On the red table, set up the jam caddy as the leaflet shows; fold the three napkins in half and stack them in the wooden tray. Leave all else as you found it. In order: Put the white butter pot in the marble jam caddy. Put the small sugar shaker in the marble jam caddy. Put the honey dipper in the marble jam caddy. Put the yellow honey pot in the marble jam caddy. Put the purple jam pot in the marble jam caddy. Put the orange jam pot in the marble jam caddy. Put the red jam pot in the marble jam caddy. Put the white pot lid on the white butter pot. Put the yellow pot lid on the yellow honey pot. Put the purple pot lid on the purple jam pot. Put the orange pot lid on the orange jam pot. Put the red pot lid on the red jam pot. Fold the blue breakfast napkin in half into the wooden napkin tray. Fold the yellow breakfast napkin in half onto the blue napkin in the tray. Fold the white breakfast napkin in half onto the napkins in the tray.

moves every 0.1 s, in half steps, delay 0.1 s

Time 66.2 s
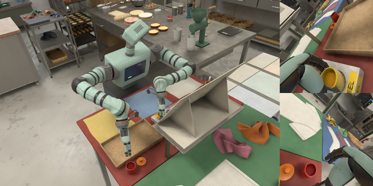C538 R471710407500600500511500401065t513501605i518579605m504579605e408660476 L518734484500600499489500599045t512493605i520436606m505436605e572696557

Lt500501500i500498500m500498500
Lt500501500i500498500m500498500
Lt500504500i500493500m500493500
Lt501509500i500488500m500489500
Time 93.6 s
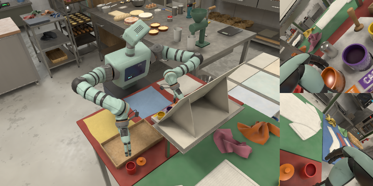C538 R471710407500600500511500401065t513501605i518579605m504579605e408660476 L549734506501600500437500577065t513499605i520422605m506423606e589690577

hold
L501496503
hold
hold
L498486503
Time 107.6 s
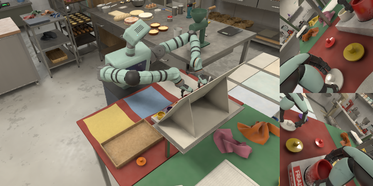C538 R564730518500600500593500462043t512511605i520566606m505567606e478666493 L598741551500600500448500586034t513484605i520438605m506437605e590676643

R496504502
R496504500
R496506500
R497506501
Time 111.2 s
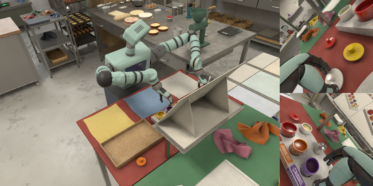C538 R522720493501600500576500435047t513510605i520571605m505570605e438654477 L598741551500600500448500586034t513484605i520438605m506437605e590676643

R427502430499520502500i501500500
R427502430499520502500t500504500i500497500m500497500
R429500431499518502500t500501500i500499500m500498500
R429502431499518502500t500502500i500495500m500497500
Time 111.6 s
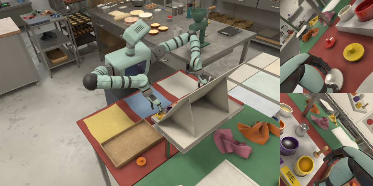C538 R506720477500600500566500425044t513512605i520570605m505568605e420656476 L598741551500600500448500586034t513484605i520438605m506437605e590676643

R429502431500520500500t500503500i500498500
R430500429500520500500t500502500m500498500
R434502427499520502500t500501500i500499500
R441504426499520502500t500505499i500496499m500496499
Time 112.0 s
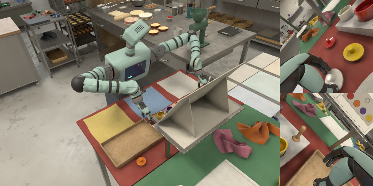C538 R491721461500600501554500416040t513514605i520568606m505566605e405659478 L598741551500600500448500586034t513484605i520438605m506437605e590676643

R450504423499520502500t500501500i500498500m500498500
R460506414499518502500t500502500m500499500
R473510411500514500500t500506499i500497500m500497500e502506497
R484510408498512499500t500499500i500497500m500499500
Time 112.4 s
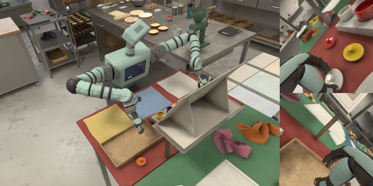C538 R482724442500600501542501409034t513517604i520565605m505563605e400662479 L598741551500600500448500586034t513484605i520438605m506437605e590676643

R499510407497510501500t500498500i500498500
R510514407497510501500t500497500
R517514408498510499500t500499500
R517516411498508499500
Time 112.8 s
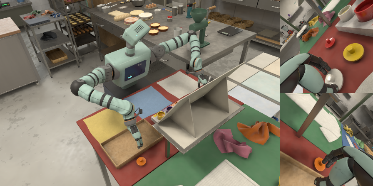C538 R483727421500600502535502406034t513516604i520563605m505563605e409665475 L598741551500600500448500586034t513484605i520438605m506437605e590676643

R512526431497506498500
R509538457497506498500
R505540480
R503536495
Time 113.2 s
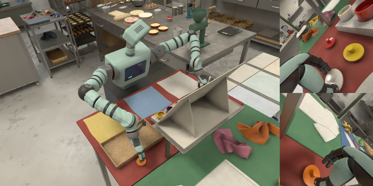C538 R485735409500600501531501405034t513516604i520563605m505563605e417671471 L598741551500600500448500586034t513484605i520438605m506437605e590676643

R501528503
R501518503
R501508503
hold
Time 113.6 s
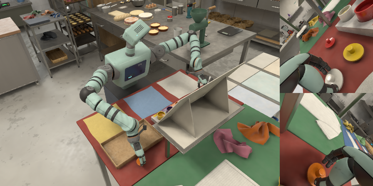C538 R485740409500600500531500405034t513516604i520563605m505563605e417673471 L598741551500600500448500586034t513484605i520438605m506437605e590676643

hold
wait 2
R501498503
hold
hold
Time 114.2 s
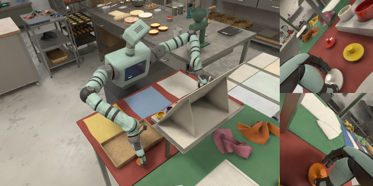C538 R485740410500600500531500405034t513516604i520563605m505563605e418673471 L598741551500600500448500586034t513484605i520438605m506437605e590676643

R498496503
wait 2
L499498502t500498500i500501500
L499500502t500494499i500503500m500502500
Lt500495500i500505500m500504500
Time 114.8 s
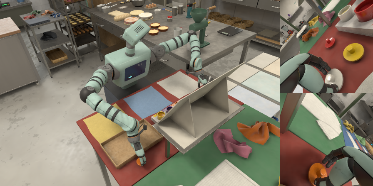C538 R485740410500600500531500405034t513516604i520563605m505563605e417673471 L598741551500600500448500586033t513483605i520438605m506437605e590676643

Lt500497500m500504500
Lt500499500i500501500m500501500
Lt500494499i500503499m500502499
Lt500496500i500505500m500504500
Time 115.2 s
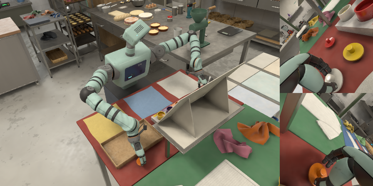C538 R485740410500600500531500405034t513516604i520563605m505563605e417673471 L598741551500600500448500586025t513479604i520442605m506441605e590676643

hold
Lt500498501i500504501m500503501
Lt500497500i500505500m500504500
Lt500496500i500506500m500505500
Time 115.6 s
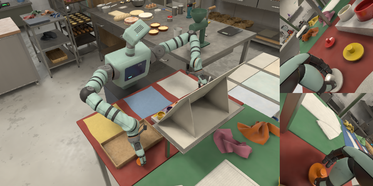C538 R485740410500600500531500405034t513516604i520563605m505563605e417673471 L598741551500600500448500586016t513475605i520447606m506445605e590676643

Lt500495500i500507500m500505500
Lt499500500i500501499m500505500
Lt500498500i499503499m500501500
Lt500493498i499505498m500502499
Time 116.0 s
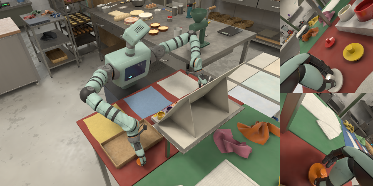C538 R485740410500600500531500405034t513516604i520563605m505563605e417673471 L598741551500600500448500586012t513474605i520451606m506450606e590676643

Lt501490497
Lt501493498
hold
hold
